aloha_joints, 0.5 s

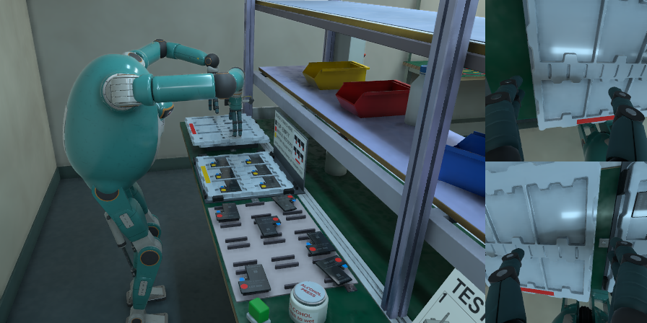R joints 100 31 -79 86 96 -74 164, 466 56 110, 1 18 -98, 1 -98 -18, 126, tips 0 -75 145, 12 74 147, -12 74 147. L joints 71 87 -62 112 -79 75 -49, 419 311 110, 1 -18 -98, 0 -98 18, 126, tips 0 75 145, 12 -74 147, -12 -74 147. Torso joints 474. Base. Camera 108 -1662 709, 21 89 -40, 98 -22 1
[1.240, 1.515, -1.085, 1.950, -1.382, 1.313, -0.858, 1.00, 0.000, 0.075, 0.145, 0.012, -0.074, 0.147, -0.012, -0.074, 0.147, 1.741, 0.546, -1.386, 1.504, 1.668, -1.288, 2.869, 1.00, 0.000, -0.075, 0.145, 0.012, 0.074, 0.147, -0.012, 0.074, 0.147, 0.474, 0.000, 0.000, 0.000]

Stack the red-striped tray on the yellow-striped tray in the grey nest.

[1.216, 1.504, -1.093, 1.941, -1.394, 1.289, -0.867, 1.00, 0.000, 0.075, 0.146, 0.012, -0.073, 0.147, -0.012, -0.073, 0.147, 1.727, 0.531, -1.397, 1.518, 1.645, -1.270, 2.893, 1.00, 0.000, -0.076, 0.145, 0.012, 0.074, 0.147, -0.012, 0.073, 0.147, 0.474, 0.000, 0.000, 0.000]
